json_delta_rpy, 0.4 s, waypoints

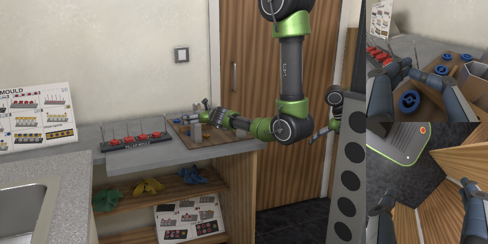R 179 -160 824, 26 16 -95, 72 62 31, 126, tips 0 -75 146, 12 74 147, -12 74 147. L 593 306 934, 84 50 -22, 48 -87 -12, 0, tips 0 -22 124, 12 -38 146, -12 -38 147. Base. Camera -605 881 1384, 86 -39 -33, -43 -90 -6

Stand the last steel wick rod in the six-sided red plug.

{"right": {"position": {"x": -0.2, "y": 0.2, "z": 0.0}, "rotation": {"roll": -0.1, "pitch": 0.0, "yaw": 0.0}, "thumb": {"thumb_x": 0.0, "thumb_y": 0.1, "thumb_z": 0.0}, "index": {"index_x": 0.0, "index_y": -0.1, "index_z": 0.0}, "middle": {"middle_x": 0.0, "middle_y": -0.1, "middle_z": 0.0}}, "left": {"position": {"x": 10.9, "y": -0.3, "z": -1.2}, "rotation": {"roll": 0.2, "pitch": 0.5, "yaw": -0.6}, "thumb": {"thumb_x": 0.0, "thumb_y": -0.1, "thumb_z": 0.2}, "index": {"index_x": 0.0, "index_y": 0.2, "index_z": 0.7}, "middle": {"middle_x": 0.0, "middle_y": -0.1, "middle_z": -0.1}}, "base": {"forward": 0.0, "left": -0.1, "turn_left": 0.0}}
